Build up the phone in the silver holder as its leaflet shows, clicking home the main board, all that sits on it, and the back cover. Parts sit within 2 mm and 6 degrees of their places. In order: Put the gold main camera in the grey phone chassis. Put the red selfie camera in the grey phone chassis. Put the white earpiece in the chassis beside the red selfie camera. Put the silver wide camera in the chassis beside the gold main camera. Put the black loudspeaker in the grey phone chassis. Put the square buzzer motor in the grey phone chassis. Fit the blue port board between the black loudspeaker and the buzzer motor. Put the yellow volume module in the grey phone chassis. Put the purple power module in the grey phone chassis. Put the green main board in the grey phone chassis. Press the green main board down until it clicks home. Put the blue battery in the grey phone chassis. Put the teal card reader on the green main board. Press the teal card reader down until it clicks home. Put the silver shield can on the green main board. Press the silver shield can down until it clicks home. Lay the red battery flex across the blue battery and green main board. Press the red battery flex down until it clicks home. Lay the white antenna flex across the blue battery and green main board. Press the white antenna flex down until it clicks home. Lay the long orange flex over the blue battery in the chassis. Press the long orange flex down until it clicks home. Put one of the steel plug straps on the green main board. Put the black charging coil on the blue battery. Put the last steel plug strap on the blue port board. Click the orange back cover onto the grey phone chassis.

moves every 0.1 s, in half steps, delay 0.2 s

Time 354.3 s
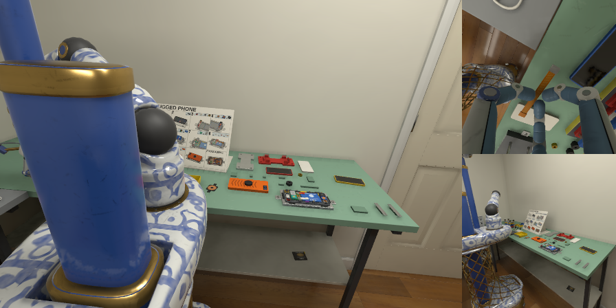C524 R327611438499600500511500599011t500485632i511507631m490507632e395506422

R587438531t500503499i500499500m501497499
R608470539e579442513
R620492542
R624500543
R622500542498498496500
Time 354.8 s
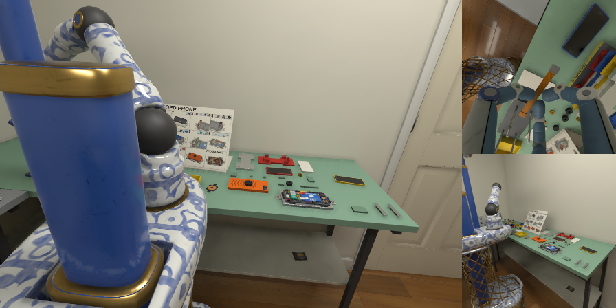C524 R343590444499600500511500599011t500485632i511507631m490507632e411488421

R622500544
R622500544
R622498542
R624498538
R623500530
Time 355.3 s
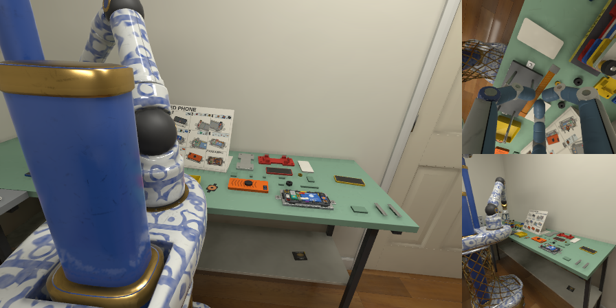C524 R375590456500600500510500599011t500485633i511507632m490507632e431478422

R623500511
R626498489500498498500
R624498473
R622498467
R621500463
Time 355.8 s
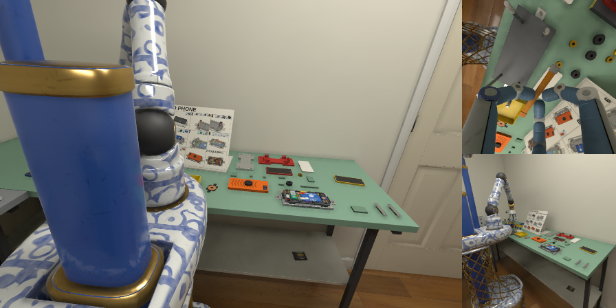C524 R408590461500600500510500600011t500485633i511507632m490507632e447471416

R621500461
R623498461
R623498463
R621500463
R621500463
